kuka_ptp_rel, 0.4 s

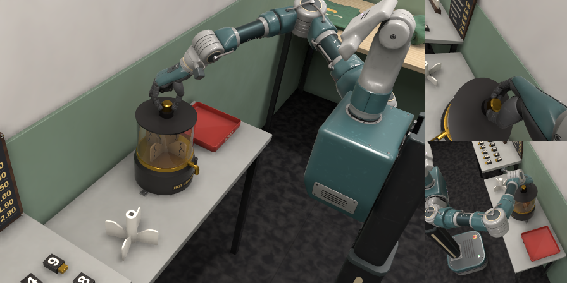R joints 111 34 -111 100 -98 48 -139, 589 -9 292, 0 0 -100, 85 52 0, 27, tips 18 26 124, 24 67 125, 7 69 125, -10 41 58, -22 41 52. Torso joints 711. Base. Camera -39 868 1054, 36 -68 -64, -84 -53 10

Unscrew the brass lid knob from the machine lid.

PTP_REL {A1 0.05, A2 -0.12, A3 -0.05, A4 -0.17, A5 0.34, A6 0.18, A7 -0.10}
GRIP(33.5)
SET_thumb({thumb_x -0.4, thumb_y -3.5, thumb_z 0.2})
SET_index({index_x 0.4, index_y 4.2, index_z 0.0})
SET_middle({middle_x -0.3, middle_y 2.1, middle_z 0.1})
